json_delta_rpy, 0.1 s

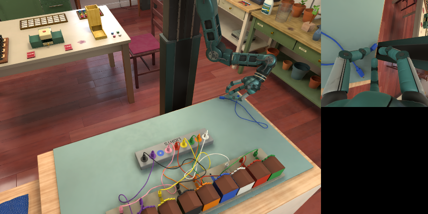R 322 89 903, -43 -60 -68, -90 23 36, 25, tips 0 -21 152, 18 10 152, -18 10 152. Base. Camera 1037 -615 1708, -66 28 -70, 39 92 0

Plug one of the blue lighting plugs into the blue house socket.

{"arm": {"position": {"x": -0.5, "y": -0.7, "z": -1.2}}}
